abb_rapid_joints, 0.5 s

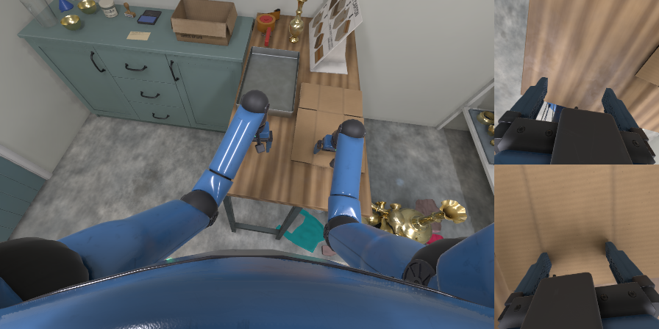R joints 14 14 86 1 -85 -5, 570 -332 24, 26 -4 -97, -15 -99 0, 94. L joints -28 28 84 0 -111 28, 531 -22 116, 0 0 -100, 0 -100 0, 94. Torso joints 729. Base. Head 0 62. Camera 95 0 806, 47 0 -88, 0 -100 0
T_ROB_R: MoveAbsJ [14.0,14.5,85.7,1.3,-85.2,-5.2], vmax, fine, tool0;
T_ROB_R: g_MoveTo 94.0;
T_ROB_L: MoveAbsJ [-27.8,27.7,83.7,0.0,-111.4,27.8], vmax, fine, tool0;
T_ROB_L: g_MoveTo 94.0;
Set_torso [728.7];
Set_base [0.0,0.0,0.0];
Set_head [-0.1,61.9];

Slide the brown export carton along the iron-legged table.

T_ROB_R: MoveAbsJ [14.9,2.0,101.0,1.8,-88.9,-5.7], vmax, fine, tool0;
